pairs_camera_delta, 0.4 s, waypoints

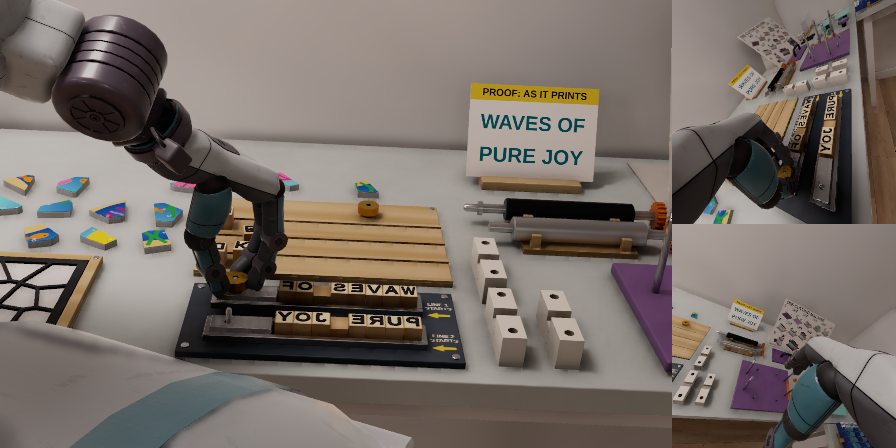R 374 -106 675, -5 89 45, 37 -40 84, 119, tips 21 -14 152, 30 130 154, 6 130 155. L -104 50 920, -6 89 46, -76 26 -60, 14, tips 23 -39 153, 34 -74 154, 9 -72 154. Camera 502, 5 -89 -45

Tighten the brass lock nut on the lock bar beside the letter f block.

R: position x=+0 y=+0 z=+0 thumb thumb_x=+0 thumb_y=+0 thumb_z=+0 | L: position x=+1 y=+1 z=+0 rotation rx=-1.9 ry=+22.6 rz=+11.0 grip=-14 thumb thumb_x=-1 thumb_y=-26 thumb_z=-9 index index_x=-3 index_y=+13 index_z=-5 middle middle_x=-1 middle_y=+12 middle_z=-5
